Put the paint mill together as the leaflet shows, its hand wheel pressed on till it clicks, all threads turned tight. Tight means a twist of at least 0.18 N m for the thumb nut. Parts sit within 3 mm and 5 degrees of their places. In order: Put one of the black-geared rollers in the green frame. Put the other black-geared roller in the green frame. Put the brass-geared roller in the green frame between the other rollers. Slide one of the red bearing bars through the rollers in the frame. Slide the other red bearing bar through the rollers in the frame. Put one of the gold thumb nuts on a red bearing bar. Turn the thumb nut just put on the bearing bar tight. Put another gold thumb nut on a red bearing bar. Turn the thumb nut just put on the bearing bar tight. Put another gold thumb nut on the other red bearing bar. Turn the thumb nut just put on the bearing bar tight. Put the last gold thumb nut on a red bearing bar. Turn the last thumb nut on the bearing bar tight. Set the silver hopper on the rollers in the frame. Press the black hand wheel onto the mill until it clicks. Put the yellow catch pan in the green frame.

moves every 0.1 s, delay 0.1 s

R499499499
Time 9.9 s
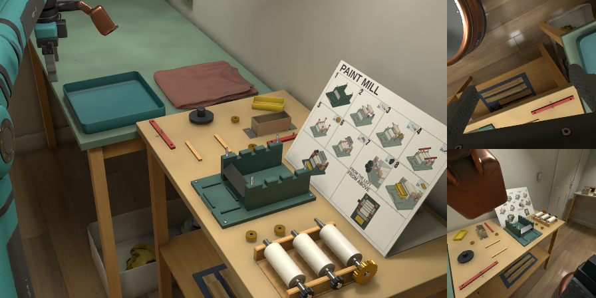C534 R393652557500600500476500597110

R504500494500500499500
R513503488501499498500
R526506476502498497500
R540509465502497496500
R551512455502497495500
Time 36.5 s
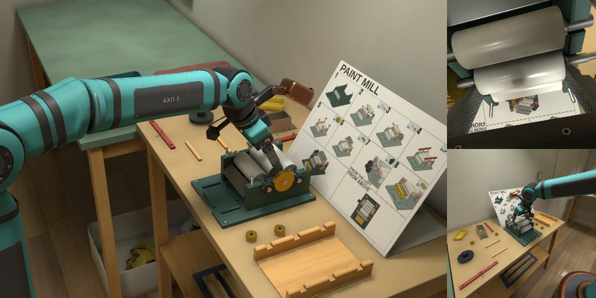C534 R525693523540589520456500590100

hold
R499498499
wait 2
R500499499500500500510
hold
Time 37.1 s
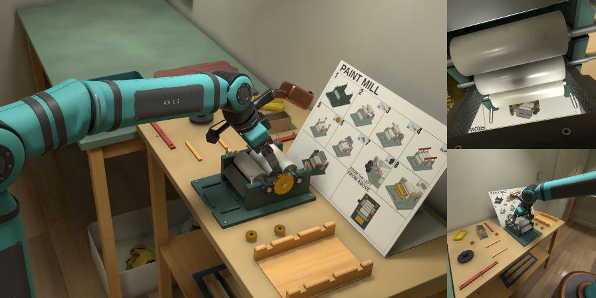C534 R525695523541589519457500590100

hold
hold
R499495499
R499487499
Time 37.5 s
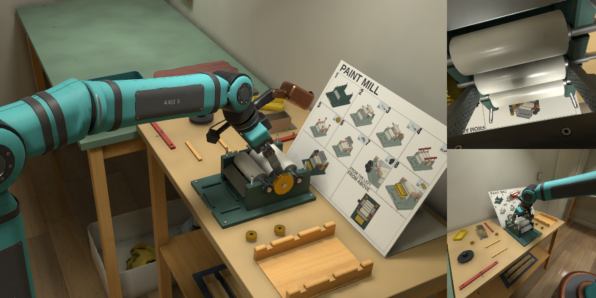C534 R525695523541589519457500590110

R497475500500500500492
R494464503
R482461512500499499488
R466467525
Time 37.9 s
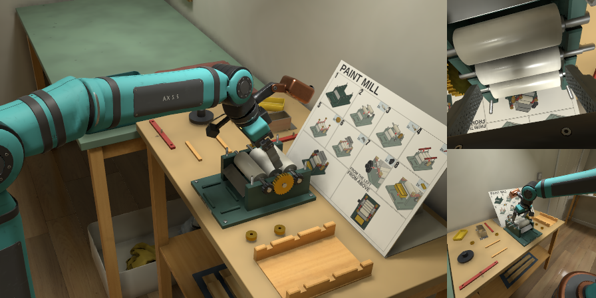C534 R524688524541589519457500590092

R451481537500499499491
R442496546
R437508549501499500491
R435514551
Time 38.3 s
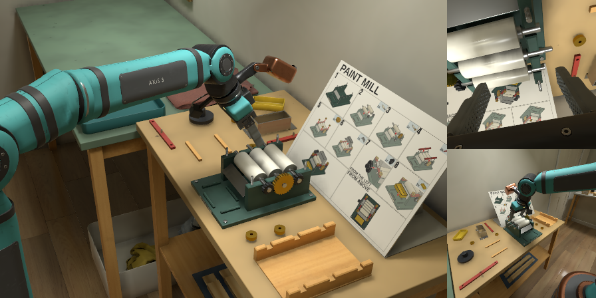C534 R513682533541589519456501590081

R434517551501499500490
R434517551
R434518551500499500491
R434518551
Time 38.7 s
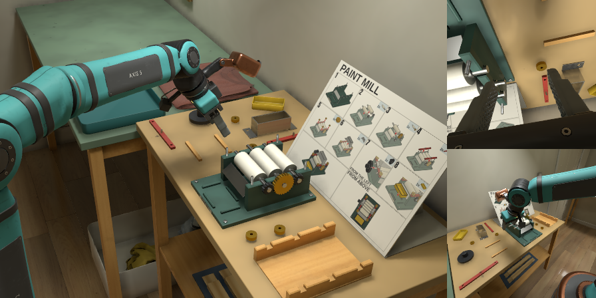C534 R494687548542589520456501590062

R434519551500499500491
R434518551
R434519551501499500494
R435519551
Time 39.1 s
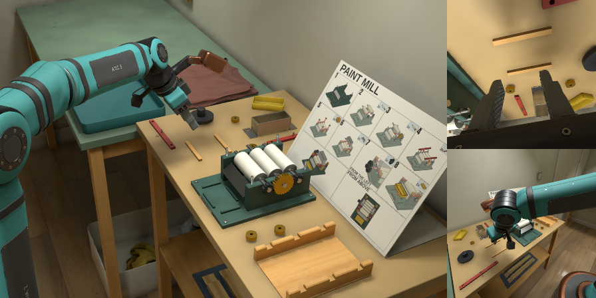C534 R472693566542588520455501589038

R441524549501499501493
R451530546
R467534538
R485534527
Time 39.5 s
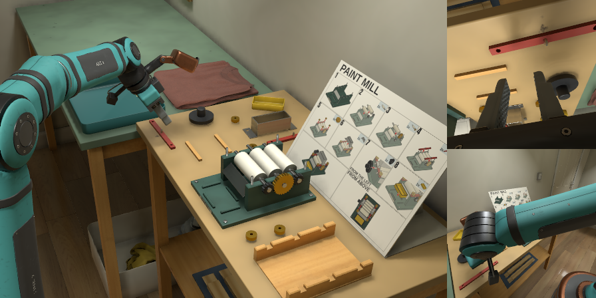C534 R455701580542588521454501589031

R499531517501499500491
R507528510
R509521506
R506513502500500500500
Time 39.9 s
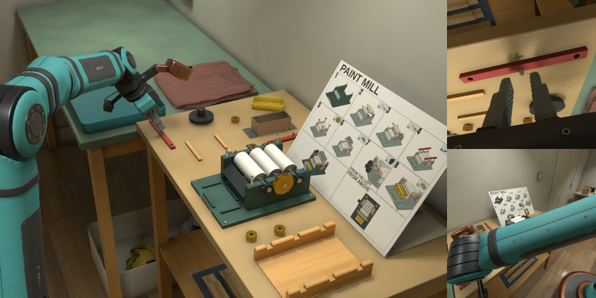C534 R453711587542588521454500589022

hold
hold
hold
hold
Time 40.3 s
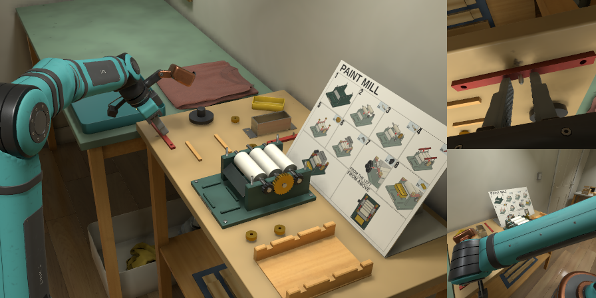C534 R455713587541588521454500589022

R499499499500500500478
hold
hold
hold
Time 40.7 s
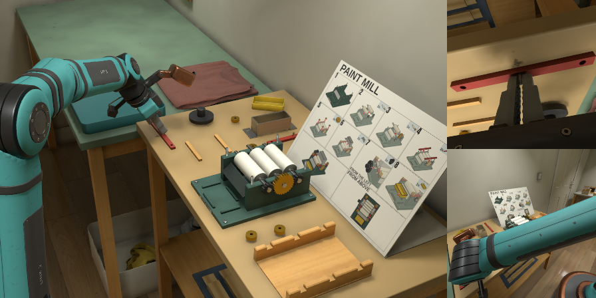C534 R455714587541589521454500589005

R500493499500499500500
R501482498500497500500
R509470490499491501500
R520460478498484502500
R534457463497477503500
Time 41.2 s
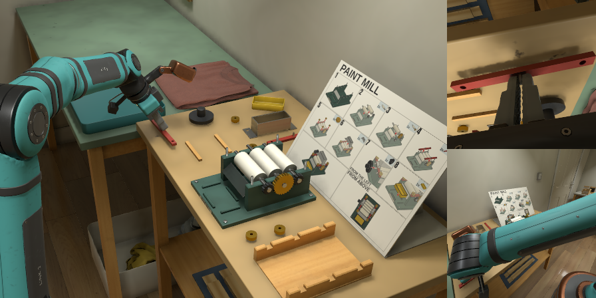C534 R456709586540589522450501586005

R545460452497472503500
R552465445497470503500
R556470441497469503500
R557472440498469502500
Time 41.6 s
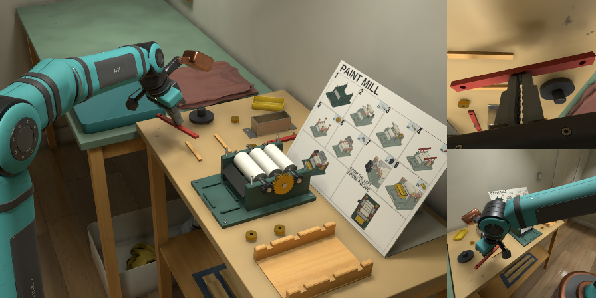C534 R469698573529591529428501569005

R557472439499468502500
R557472439499468501500
R557472439500468501500
R557472439500468501500
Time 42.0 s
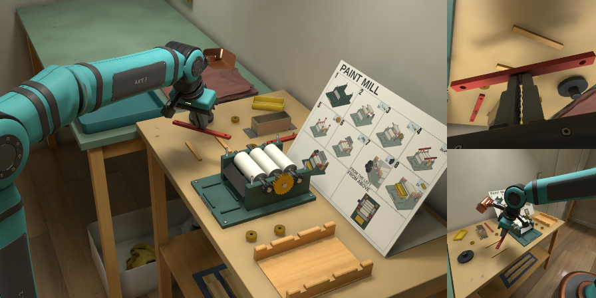C534 R489689553515592536408500538005

R557472439501468501500
R557473438502468500500
R557473438503468500500
R558474438504468500500
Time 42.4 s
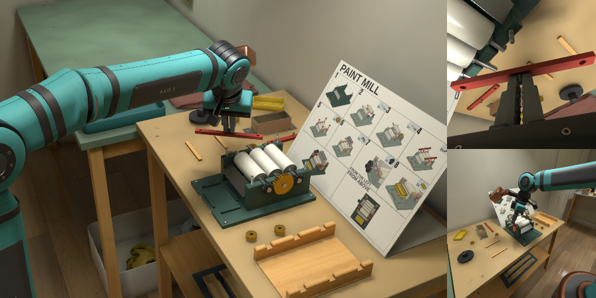C534 R504682537503592539401499510005

R558475438504468500500
R556485440504468500500
R551501444505468500500
R540517455504473500500
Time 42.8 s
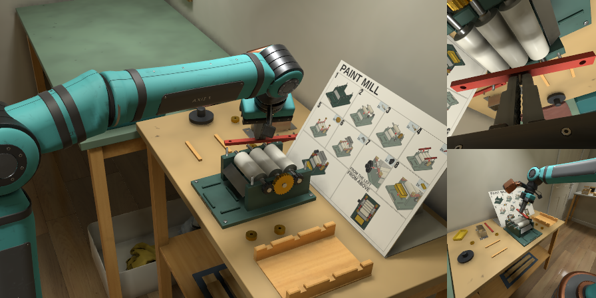C534 R521676519489590542403499477005

R526528470503481500500
R513528484501489500500
R504520493
hold
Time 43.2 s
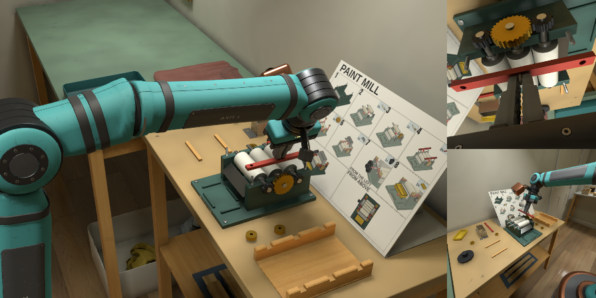C534 R530684510480588542410500457005

hold
hold
hold
R500501499
R500504499501499500500
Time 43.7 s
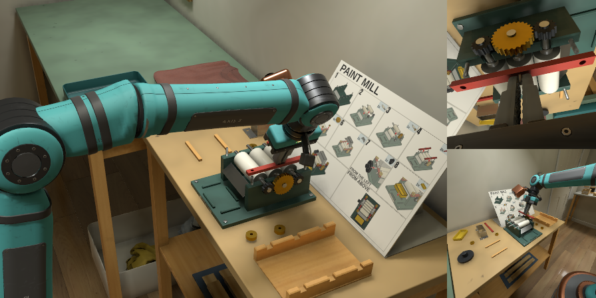C534 R530685510480589542410500457005

R500510499
R499515499
R499519499
R499520499
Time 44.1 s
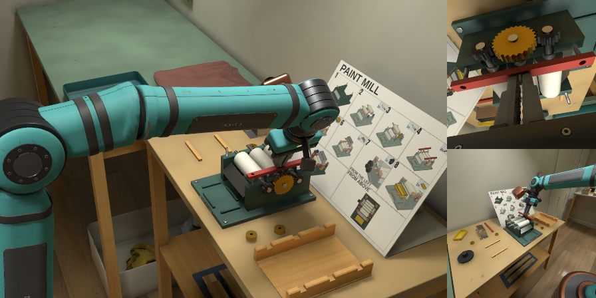C534 R530688510480588542410501456005

R499514499
R499508499
hold
hold
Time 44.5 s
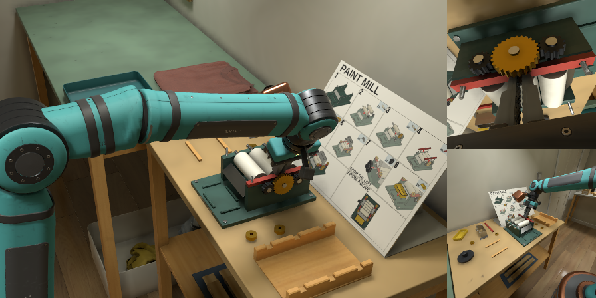C534 R530693510480588542410501456005

hold
hold
hold
R499499500500500500510
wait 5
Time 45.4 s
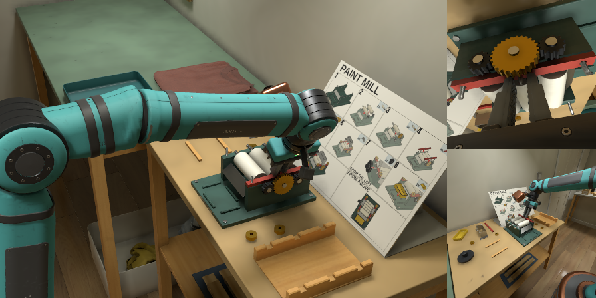C534 R530693510480588542410500456015

R499494499
R500484499
R501474506498500499503
R504466519494500497500
R508469537489500495500
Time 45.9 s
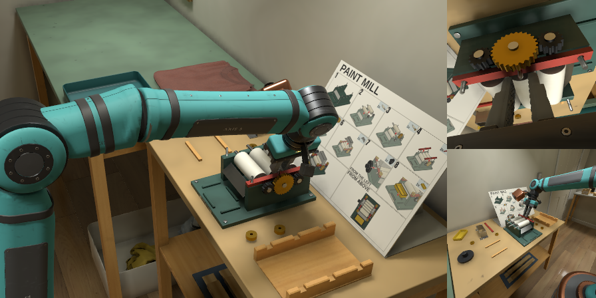C534 R530689510480589542410500456018

R512480556485500493500
R516491570483500492505
R517499579483500491500
R518502582483500491500
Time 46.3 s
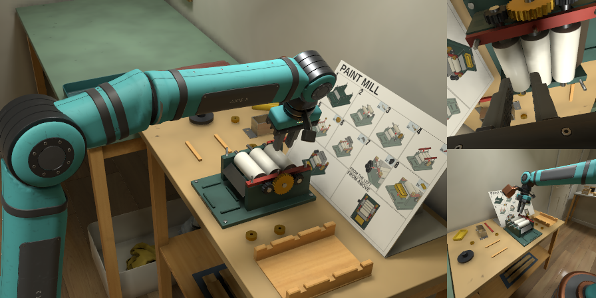C534 R533683523485594530410500456023

R518503583483500491500
R518503582482500491504
R518504582482500491500
R517505582482500491500
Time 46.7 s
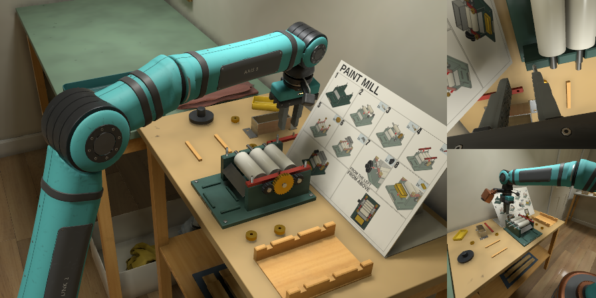C534 R539684548494599512410500456027

R517506582482500491500
R516514576483500491503
R514528565485500492500
R510539547488500494500
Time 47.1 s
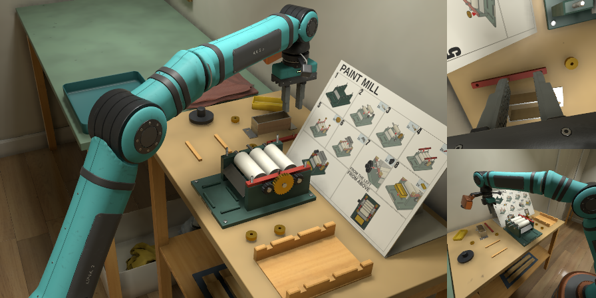C534 R545686573503600493410499456030

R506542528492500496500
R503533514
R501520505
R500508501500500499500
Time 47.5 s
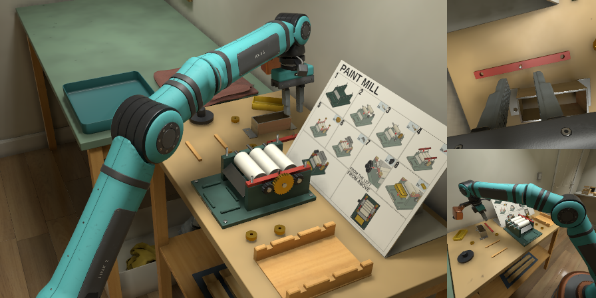C534 R547699586508598481410499456030

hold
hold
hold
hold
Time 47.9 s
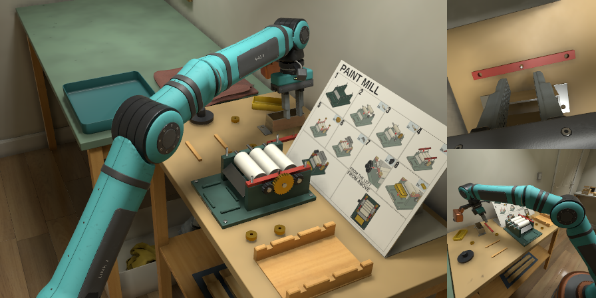C534 R547700586509598481410500456030

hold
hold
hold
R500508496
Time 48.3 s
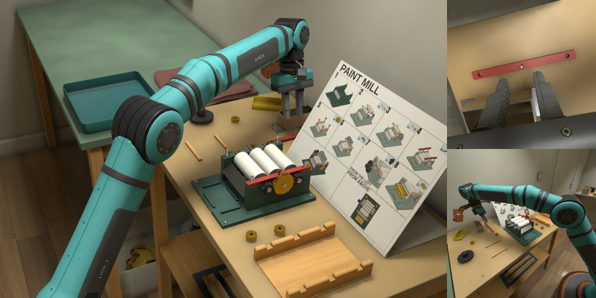C534 R547700586509598482410500456030

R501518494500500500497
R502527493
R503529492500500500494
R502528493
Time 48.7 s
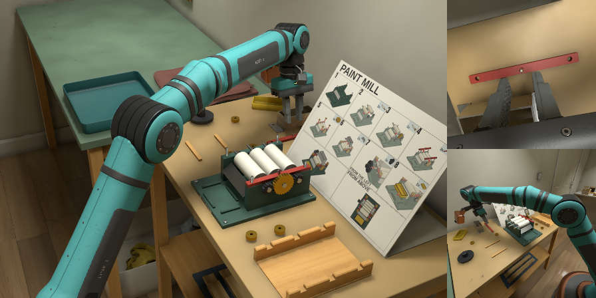C534 R548705585509598481410500456027

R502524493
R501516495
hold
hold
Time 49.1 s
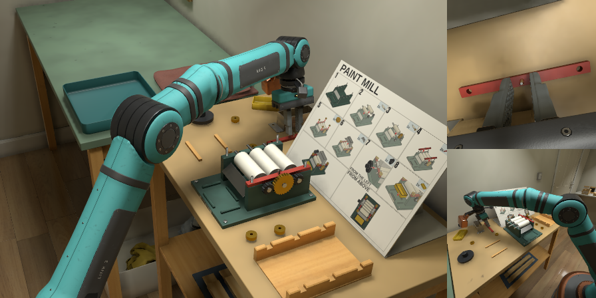C534 R549713583509598481410500456021

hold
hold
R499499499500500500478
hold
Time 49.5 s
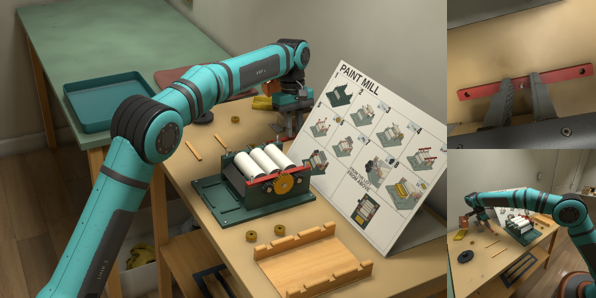C534 R549714583509598481410500456020

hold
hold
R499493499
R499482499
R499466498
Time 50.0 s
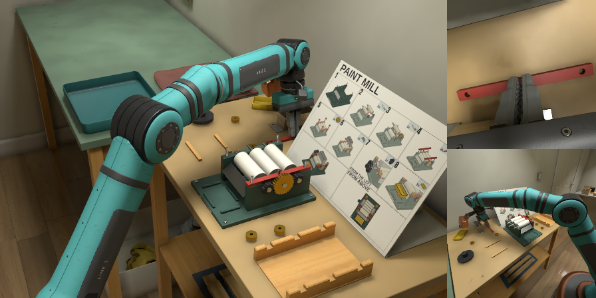C534 R549714583509598481410500456005

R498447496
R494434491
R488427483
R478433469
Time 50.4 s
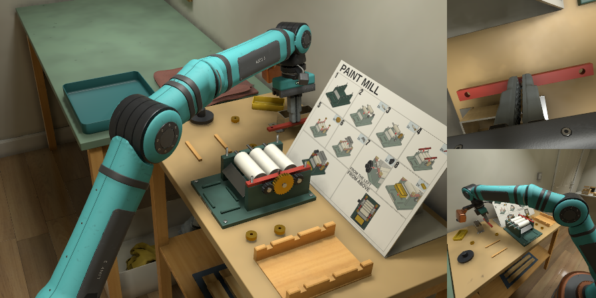C534 R547696581509598481410500456005

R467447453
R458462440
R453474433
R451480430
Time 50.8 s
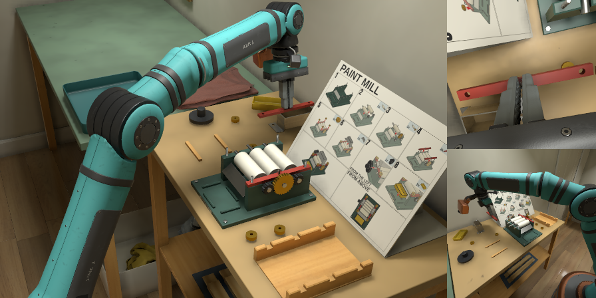C534 R537683566509598481410500456005

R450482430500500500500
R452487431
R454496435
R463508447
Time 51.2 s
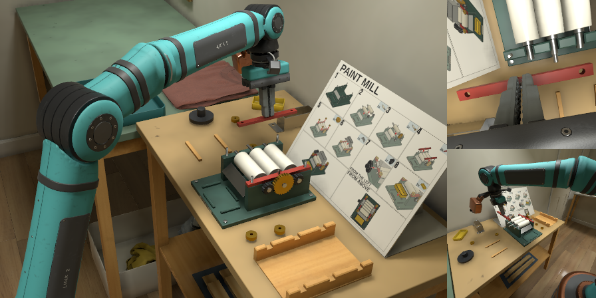C534 R525679548509598482410500456005

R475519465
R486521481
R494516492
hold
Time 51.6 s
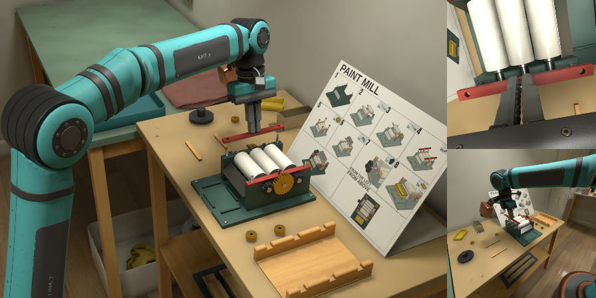C534 R517685537509598481410500456005

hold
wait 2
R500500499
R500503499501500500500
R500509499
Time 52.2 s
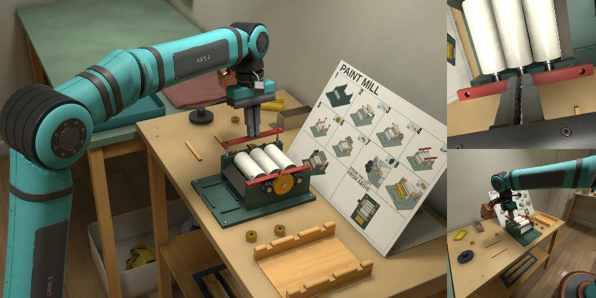C534 R517686537509598481410500456005

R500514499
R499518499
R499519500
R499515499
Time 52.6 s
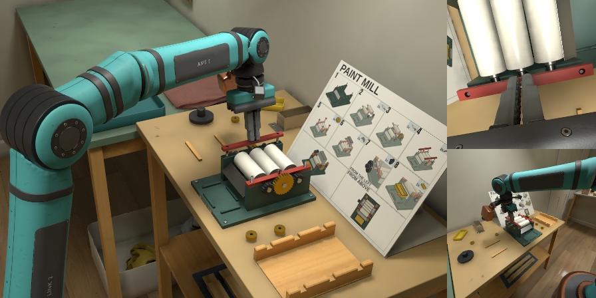C534 R517690537509598482410500456005

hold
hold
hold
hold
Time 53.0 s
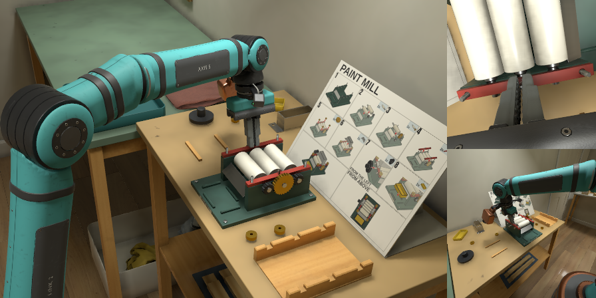C534 R517693537509598482410500456005

R499500499500500500510
hold
hold
hold
R500494499
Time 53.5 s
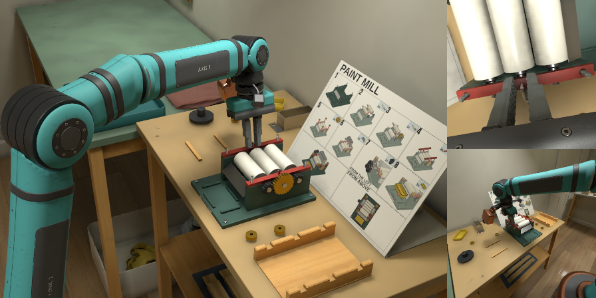C534 R517694537509598482410500456015

R500486499
R500476495502503499505
R501467489505509497500
R502466477509518495505
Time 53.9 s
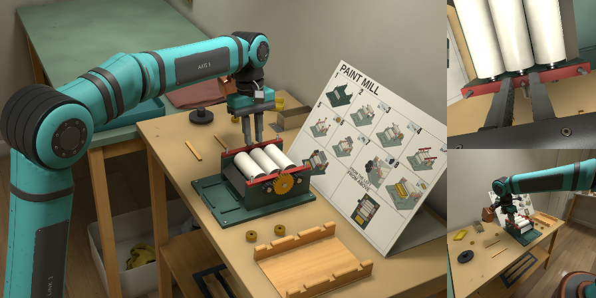C534 R517689536509598483409501458020

R505473460513526493500
R507484446517533492505
R509493437519536491500
R509498433521538492505
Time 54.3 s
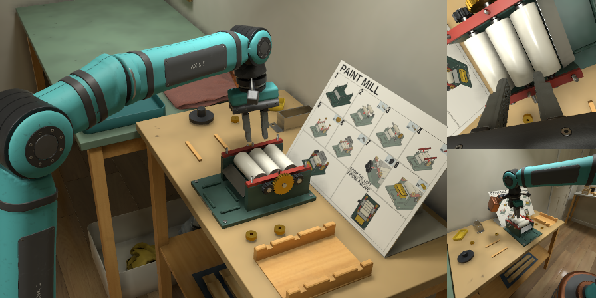C534 R519683526512599493402511483029

R509500432521538493500
R510500432522539494505
R510500431522538495500
R510502432523538496503
